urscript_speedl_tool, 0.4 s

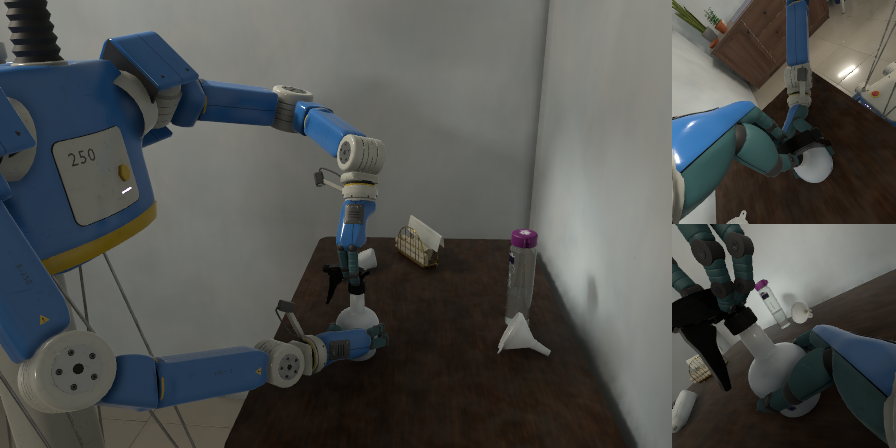R 19 563 916, 18 29 94, 98 1 -19, 74, tips 16 3 126, 21 94 127, 4 91 126. L 10 440 916, 1 98 18, 15 -18 97, 15, tips 14 -32 124, 17 -59 125, 4 -65 124. Camera 612, -1 35 94, 100 4 0

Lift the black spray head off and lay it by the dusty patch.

speedl(in_tool([0.000, 0.000, 0.000, 0.00, 0.00, 0.00]), a=5) # right
rq_move(98) # right
set_thumb([0.000, 0.000, 0.000]) # right
set_index([0.000, 0.000, 0.000]) # right
set_middle([0.000, 0.000, 0.000]) # right
speedl(in_tool([-0.001, -0.008, -0.007, 0.00, 0.20, -1.15]), a=5) # left
rq_move(255) # left
set_thumb([0.000, 0.000, 0.000]) # left
set_index([0.001, 0.003, 0.000]) # left
set_middle([-0.001, -0.004, 0.003]) # left
